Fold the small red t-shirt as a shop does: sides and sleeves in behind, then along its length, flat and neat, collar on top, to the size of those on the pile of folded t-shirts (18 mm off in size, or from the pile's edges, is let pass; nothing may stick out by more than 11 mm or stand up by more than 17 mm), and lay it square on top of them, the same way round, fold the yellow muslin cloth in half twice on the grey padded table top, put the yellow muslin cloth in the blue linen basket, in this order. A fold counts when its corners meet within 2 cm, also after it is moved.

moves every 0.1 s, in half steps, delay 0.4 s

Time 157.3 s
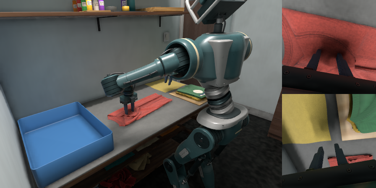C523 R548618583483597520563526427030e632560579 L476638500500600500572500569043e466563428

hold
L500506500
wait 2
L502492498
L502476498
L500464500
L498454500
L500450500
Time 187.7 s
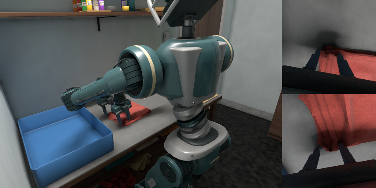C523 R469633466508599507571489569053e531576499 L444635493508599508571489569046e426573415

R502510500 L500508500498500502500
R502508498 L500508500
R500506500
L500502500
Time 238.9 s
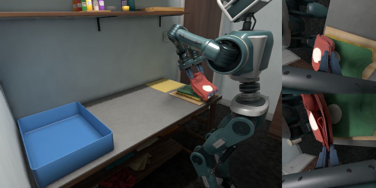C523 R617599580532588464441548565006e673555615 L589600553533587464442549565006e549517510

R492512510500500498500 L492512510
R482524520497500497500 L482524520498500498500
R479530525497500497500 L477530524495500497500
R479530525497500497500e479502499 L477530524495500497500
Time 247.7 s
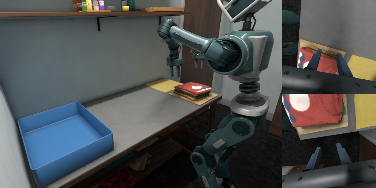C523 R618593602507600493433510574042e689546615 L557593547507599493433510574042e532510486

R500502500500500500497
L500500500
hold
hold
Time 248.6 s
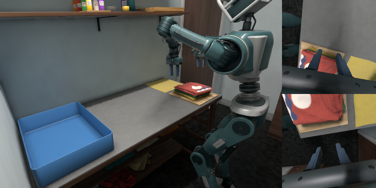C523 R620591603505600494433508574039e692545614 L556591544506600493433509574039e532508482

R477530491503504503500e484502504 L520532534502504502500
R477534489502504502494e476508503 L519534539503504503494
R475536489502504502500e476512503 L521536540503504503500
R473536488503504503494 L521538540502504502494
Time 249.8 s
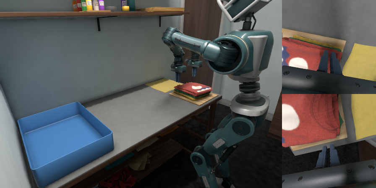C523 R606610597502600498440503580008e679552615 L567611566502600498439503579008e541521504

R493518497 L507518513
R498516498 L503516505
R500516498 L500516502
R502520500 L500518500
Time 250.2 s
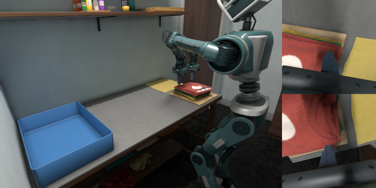C523 R602616595501600500441501581000e674555615 L571617573500600500442500581000e546527511

R500522500 L500520498
R500520500 L500520500
R500518500 L500518500
R500514502 L500514500
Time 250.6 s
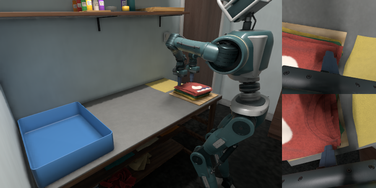C523 R601620594501600500442500581000e673557615 L571621574500600500442500581000e547530513

R500508500 L500510500
L500504500
hold
hold
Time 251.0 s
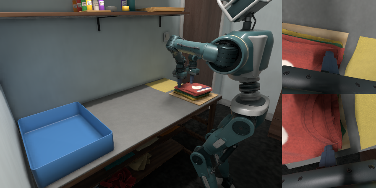C523 R601624595500600500442500581000e673559614 L571625574500600500442500581000e548533513

hold
R500500502500502500500 L500500500
R498500502 L500498500
R498500502 L498498500
R498500502 L498500502
R497500505 L497502503
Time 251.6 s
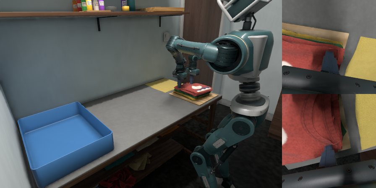C523 R601625594500600500442500581000e673559614 L571626574500600500442500581000e548533514

R497500505 L498502502
R497500505 L497500503
L497500505
R498500502
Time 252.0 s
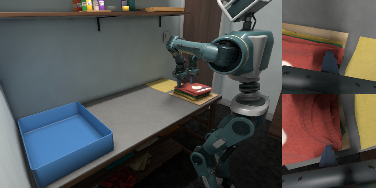C523 R601624595500600500442500582000e673559614 L571626574500600500442500581000e548533513

R497500503 L498502502
hold
L498500502
hold
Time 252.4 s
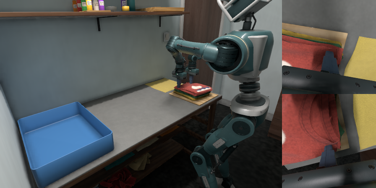C523 R600624596500600500442500582000e673559614 L571626575500600500442500581000e548533514

hold
hold
hold
hold
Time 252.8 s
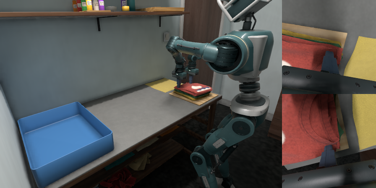C523 R600624596500600500442500582000e672559614 L570626575500600500442500581000e548534514

hold
R500504502 L498504500500502500500
hold
R500504502 L498504502
R498502502
R497502505 L497502503
L497502505
R497502503 L497502505
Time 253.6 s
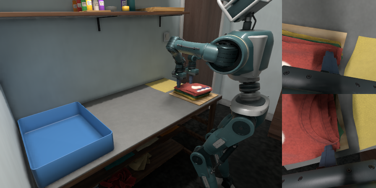C523 R600625596500600500442500582000e673559614 L570626575500600500443500582000e548534514

hold
R497502505 L497502503
L497502505
R497502505
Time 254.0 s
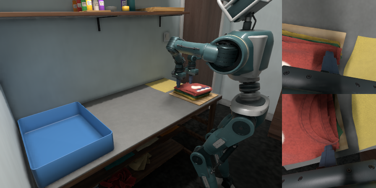C523 R600625597500600500442500582000e672559614 L570626576500600500443500582000e548534514

L498502502
hold
hold
hold
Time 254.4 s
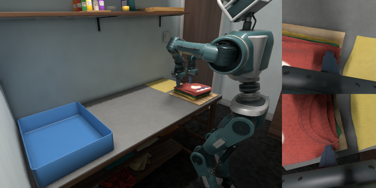C523 R599625597500600500442500582000e672559614 L569626577500600500443500582000e549535514

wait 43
R498500502 L497502503
R497500503500500502500
R497502503 L497504505
R498502502 L497502505
R499502504 L497502505
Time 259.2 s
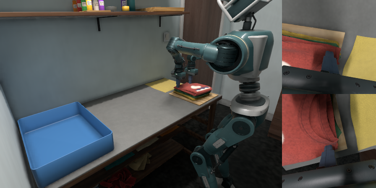C523 R599625597500600500442500582000e672559614 L569626577500600500443500582000e549535514

R497502505 L497502505
L497504505500498500500
R497498503 L497502505
R498492502 L497494505
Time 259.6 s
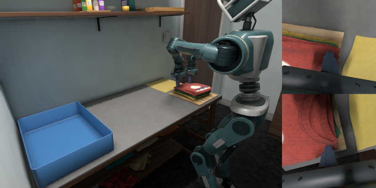C523 R599625598499600500442500582000e672559614 L569626577500600500443500582000e549535514

R498484500 L498484502
R500480500 L498480502
R500478500 L500478500
R500478500 L500480500
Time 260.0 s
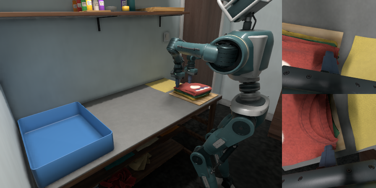C523 R598624599499600500442500582000e672559614 L568626578500600500442500581000e549536515

R502480498500500500510 L502480498500500500510
R508486488500500500507 L509484488500500500507
R517490476500500500509 L517490476500500500511
R523490466 L523492468
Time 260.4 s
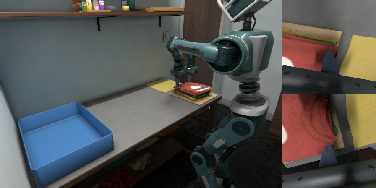C523 R598620599500600500442500582000e672558615 L568622578500600500442500581000e549533514

R526490461500500500511e513490501 L528490461500500500512
R529490456 L531488456
R532488454500500500509 L534488453500500500509
R534488451 L536486451
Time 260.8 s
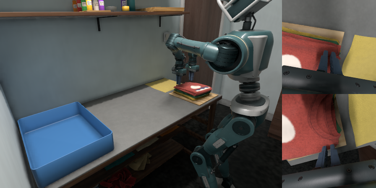C523 R601617595499600500442499582012e673557615 L571619575500600500442500581012e547530513

R534486451500500500509 L536486451498500498509e502464489
R534486451 L536486451
R534488451500500498507 L536488453500502500507
R531490454 L533488456
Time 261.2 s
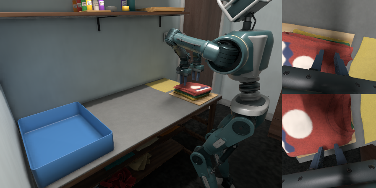C523 R608614585499600501442499582029e677555615 L578616565500600501442499581029e546523510

R528490459498500500505 L529488458500500500505e518462496
R525490464 L526490463e537444502
R520492473 L522494470e549442507
R511496485 L511496483e532466505
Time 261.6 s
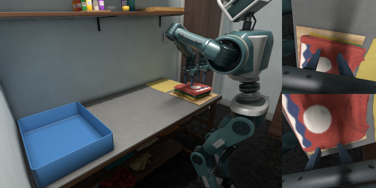C523 R615612575499600501442499582045e679555615 L585613554500600500442499582045e546515507

R503500495 Le508492500
hold
hold
R500512498497498497500 L502512500497500497500
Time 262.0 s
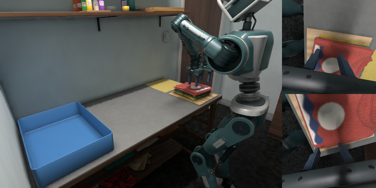C523 R620610568499600500442499582050e680556615 L590611547499600501442499581050e553505507

R497524495495498495500 L503524497495500495500
R497528495495500495500 L501530496493500495500
R499528494495500495500 L501528496493502497500
R499522496498500498500 L502522498498500498500
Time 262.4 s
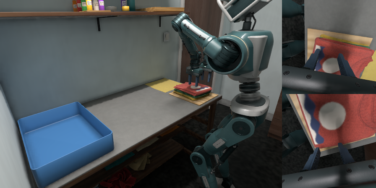C523 R620610567499600500442500582050e680556615 L590611547500600500442500581050e554503507

R500516498 L500516500
R500516500502500502500 L500516500502500502500
R500518500505500503500 L502518500504500501500e517496511
R500520500505500503500 L502520500504500501500e530490516
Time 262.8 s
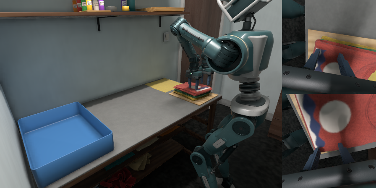C523 R620616566503600496442505581050e678559614 L591618546503600495443505582050e553509510

R502518500 L502518500503500503500e537486518
R500516500502500502500 L500516500503500503500e537488516
R500514500502500502500 L500514500e532490513
R500508500502500502500 L500508498
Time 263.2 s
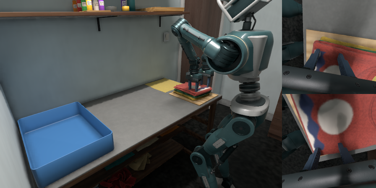C523 R620620566502600498442502581050e678560614 L591621546502600498442503582050e555510512

hold
hold
hold
hold
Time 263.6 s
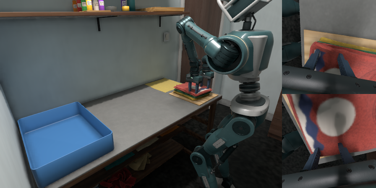C523 R620623566501600500442500581050e678562613 L591625546501600499442501582050e562508515

hold
R500506500 L500506500500500502500
R500512502 L500510500502500502500e518498508
R502508502498502500500 Le516496507
L498504500
R500502500500500500500
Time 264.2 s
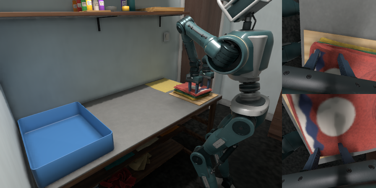C523 R619623566500600500442500581050e678562613 L591625546501600499442501582050e563507515

R500500500 L500500500
R500484500 L500484500
R498468500 L498468500
R496458499 L496456499
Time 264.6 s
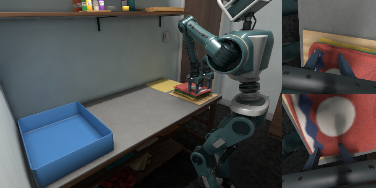C523 R620624566500600500442500582050e679562613 L591626546500600501442500582050e565507516

R490458494 L489452498500502500497
R470476478 L472458502
R454496468e426510498 L454466506
R464518477 L446472506
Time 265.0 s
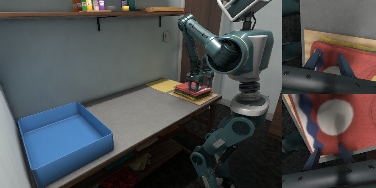C523 R620620566500600500442500582050e678561613 L591621546500600500442500581050e564504514

R486534491 L446472506
R500540498 L448470508
R502538500 L447472510500498502497
R502522500 L446482523
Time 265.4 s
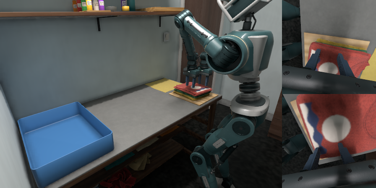C523 R613616561500600500442500581050e669561614 L583612547500600500443500582047e558500507

R500504500 L447492539503500503500
R500486500 L447496545
R498470500 L445494547503500503497
R496462499 L447494547505500503500
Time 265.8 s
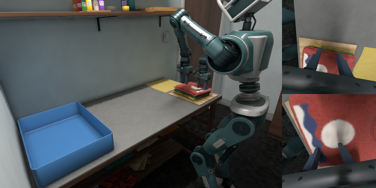C523 R612624561500600500442500582050e667565613 L572606549500600501442499582044e550499500

R492462494 L449496545505500503500
R471474480 L447496545505500505500e485530506
R454496468 L451496544e481538504
R464518475 L466500539502498502500e488534509
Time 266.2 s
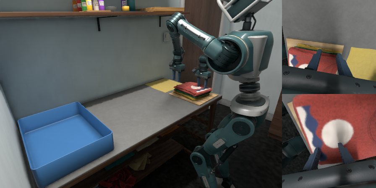C523 R612620561500600500442500582050e667564613 L560605559498600503443497582041e546503500

R488536491 L486508530502498502497
R500540498 L499510531503498503500
R502536500 L499512533
R500520500 L496516536502496502500e507534523
